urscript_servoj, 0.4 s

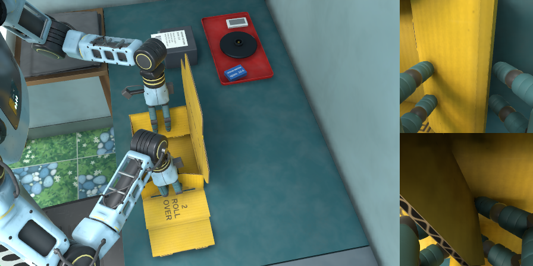R joints 15 25 -50 104 19 -87 -36, 397 -100 17, 18 0 -98, 5 100 1, 0, tips 18 -1 123, 19 14 127, -19 7 126, -19 -8 126. L joints 15 20 -34 102 37 -95 -54, 406 92 61, -2 -23 -97, 6 97 -23, 53, tips 19 32 131, 19 -38 131, -19 -38 131, -19 31 132. Torso joints 773. Base. Camera 346 -615 1022, 14 54 -83, 97 -26 -1
servoj([0.2624, 0.4295, -0.8706, 1.8125, 0.3366, -1.5242, -0.6281]) # right
rq_move(255) # right
set_thumb([0.018, -0.001, 0.123]) # right
set_index([0.019, 0.014, 0.127]) # right
set_middle([-0.019, 0.007, 0.126]) # right
set_ring([-0.019, -0.008, 0.126]) # right
servoj([0.2690, 0.3480, -0.6002, 1.7777, 0.6420, -1.6654, -0.9496]) # left
rq_move(133) # left
set_thumb([0.019, 0.032, 0.131]) # left
set_index([0.019, -0.038, 0.131]) # left
set_middle([-0.019, -0.038, 0.131]) # left
set_ring([-0.019, 0.031, 0.132]) # left
set_torso([0.773])
set_base([0.000, 0.000, 0.0000])

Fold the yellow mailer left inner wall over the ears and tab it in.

servoj([0.2543, 0.4255, -0.8910, 1.7875, 0.3018, -1.4990, -0.6179]) # right
set_thumb([0.019, 0.005, 0.121]) # right
set_index([0.019, 0.007, 0.127]) # right
set_middle([-0.019, -0.002, 0.121]) # right
set_ring([-0.019, 0.004, 0.119]) # right
servoj([0.2786, 0.3582, -0.7804, 1.8120, 0.3624, -1.6521, -0.8219]) # left
rq_move(156) # left
set_thumb([0.019, 0.025, 0.130]) # left
set_index([0.019, -0.029, 0.130]) # left
set_middle([-0.019, -0.028, 0.131]) # left
set_ring([-0.019, 0.019, 0.130]) # left
set_torso([0.772])
set_base([0.000, 0.000, 0.0002])
